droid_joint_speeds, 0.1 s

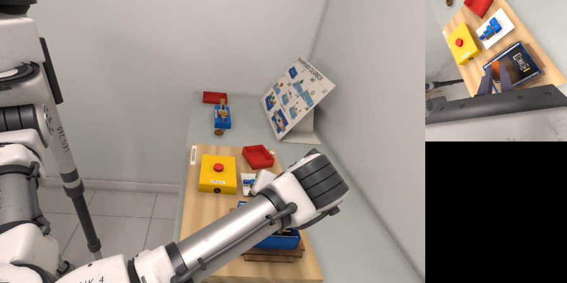R joints 43 84 -77 95 115 -84 -35, 732 149 148, -20 55 -81, 97 2 -23, 16. Torso joints 650. Base. Camera 709 -252 546, -24 80 -56, 93 34 9

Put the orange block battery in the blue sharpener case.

[-0.09, -0.34, 0.18, -0.35, 0.08, 0.01, -0.78, 1.00, 0.000, 0.000, 0.000, 0.00]
